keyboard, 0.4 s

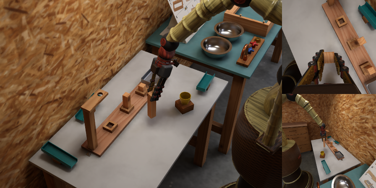R 51 1239 1327, -26 94 -20, -57 2 82, 29. Base. Camera 1415, 0 68 73, 100 0 0

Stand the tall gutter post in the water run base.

> a88 r9 s22 q10 x29
